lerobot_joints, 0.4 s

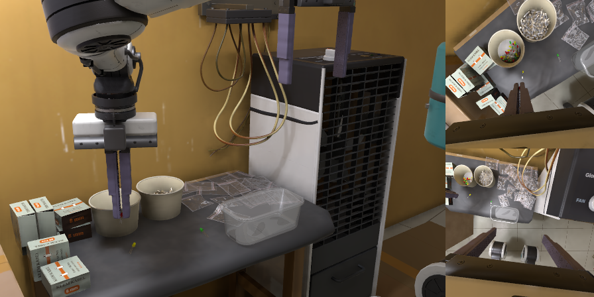R joints 92 14 -85 94 -88 95 -99, 425 -2 302, 0 0 -100, 0 -100 0, 128. L joints 66 50 -85 77 -102 73 1, 512 349 88, 1 0 -100, -45 -89 -1, 4. Torso joints 98. Camera -177 616 441, 78 -54 -32, -57 -82 1
{"right_j1.pos": 91.9, "right_j2.pos": 13.5, "right_j3.pos": -85.3, "right_j4.pos": 94.1, "right_j5.pos": -88.0, "right_j6.pos": 94.8, "right_j7.pos": -99.3, "right_grip.pos": 100, "left_j1.pos": 66.1, "left_j2.pos": 49.8, "left_j3.pos": -85.3, "left_j4.pos": 76.7, "left_j5.pos": -102.4, "left_j6.pos": 72.9, "left_j7.pos": 1.4, "left_grip.pos": 3, "t1.pos": 97.7}

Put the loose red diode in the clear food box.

{"right_j1.pos": 94.1, "right_j2.pos": 21.2, "right_j3.pos": -82.5, "right_j4.pos": 101.6, "right_j5.pos": -84.4, "right_j6.pos": 98.0, "right_j7.pos": -99.0, "right_grip.pos": 100, "left_j1.pos": 65.8, "left_j2.pos": 43.7, "left_j3.pos": -85.8, "left_j4.pos": 87.7, "left_j5.pos": -107.3, "left_j6.pos": 77.0, "left_j7.pos": 27.5, "left_grip.pos": 0, "t1.pos": 97.7}
